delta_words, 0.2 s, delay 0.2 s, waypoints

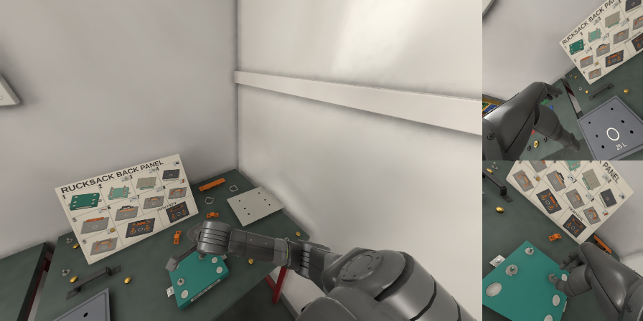R -144 573 303, 0 100 0, -62 0 78, 11, tips 15 28 124, 15 65 125, 6 43 75, -10 40 66, -22 40 59. L -510 357 70, 0 100 0, 57 0 -82, 96, tips 15 12 123, 21 -106 124, 4 -106 125, -13 -107 122, -28 -104 102. Base. Head -35 33. Camera 1496, 0 54 84, 100 0 0

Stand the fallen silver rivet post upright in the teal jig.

R left 1 down 15 near 2 tipaway 0 open 1t500499500i500501500m500500499r499500500l501500500 L right 0 B500500500
